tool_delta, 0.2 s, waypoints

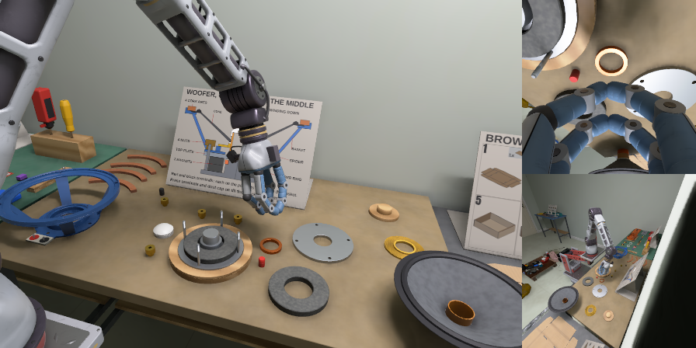R 37 387 609, 26 93 -27, 63 5 77, 0, tips 19 -7 145, 18 4 145, -18 5 145, -18 -6 145. Base. Camera 488, 2 45 89, 100 -5 0

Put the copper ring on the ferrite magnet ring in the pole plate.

R507502529491520438561t500468502i500534502m500534502r500467502 B500500500
